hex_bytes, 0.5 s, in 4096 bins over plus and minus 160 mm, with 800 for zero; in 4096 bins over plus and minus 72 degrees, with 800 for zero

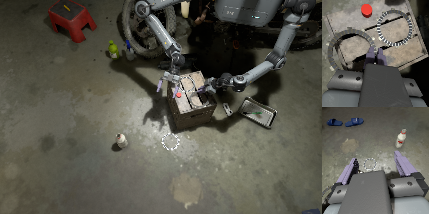R 31 1173 678, -32 58 -75, -92 0 39, 94. L 257 1261 747, -57 81 14, 24 0 97, 10. Base. Camera 1613, 0 90 45, 100 0 0

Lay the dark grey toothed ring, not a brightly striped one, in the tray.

80080080080080080000048995F4988FA7FD695FFF800800800
